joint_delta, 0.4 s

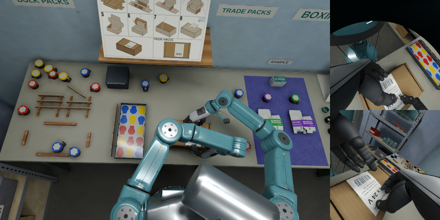R joints 78 25 -71 81 105 -74 -46, 476 -31 88, -19 4 -98, -14 99 7, 30, tips 15 25 124, 21 70 125, 4 70 125. L joints 98 -19 -99 85 86 -114 -71, 389 -35 125, 73 42 -54, 67 -27 69, 51, tips 15 -14 124, 21 -80 125, 4 -80 125. Torso joints 250. Base. Camera 120 161 1095, 40 -4 -92, 1 -100 5

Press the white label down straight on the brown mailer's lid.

R497498499493499500496516t498484501i500500500m500500500 L508536511557497506507499t500500500i500499500m500500500 B500500500
